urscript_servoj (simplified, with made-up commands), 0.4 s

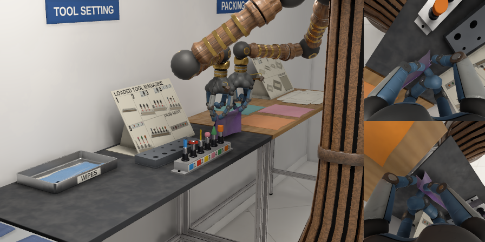R joints 67 54 -113 126 46 -95 -25, 473 -192 123, 3 -1 -100, 2 100 -1, 0, tips 0 -39 179, 9 0 178, 0 -26 113, -10 1 178. L joints 35 55 -106 117 51 -94 -6, 476 11 126, 3 2 -100, 2 100 2, 0, tips 0 40 179, 9 -1 177, 0 26 113, -10 0 178. Torso joints 545. Base. Camera -542 1964 648, 51 -82 -24, -85 -53 0
right: servoj([1.1618, 0.9364, -1.9644, 2.1947, 0.8076, -1.6645, -0.4286])
right: rq_move(255)
right: set_thumb([0.000, -0.039, 0.179])
right: set_index([0.009, 0.000, 0.178])
right: set_middle([0.000, -0.026, 0.113])
right: set_ring([-0.010, 0.001, 0.178])
left: servoj([0.6150, 0.9651, -1.8421, 2.0424, 0.8836, -1.6470, -0.1010])
left: rq_move(255)
left: set_thumb([0.000, 0.040, 0.179])
left: set_index([0.009, -0.001, 0.177])
left: set_middle([0.000, 0.026, 0.113])
left: set_ring([-0.010, 0.000, 0.178])
set_torso([0.545])
set_base([0.000, 0.000, 0.0000])

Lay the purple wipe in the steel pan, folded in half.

right: servoj([1.1408, 0.9573, -1.8833, 2.2360, 0.8785, -1.7232, -0.4161])
right: set_index([0.002, 0.000, 0.174])
right: set_ring([-0.002, 0.000, 0.174])
left: servoj([0.6039, 0.9913, -1.7743, 2.0779, 0.9465, -1.7002, -0.0948])
left: set_index([0.001, 0.000, 0.172])
left: set_ring([-0.001, 0.000, 0.172])
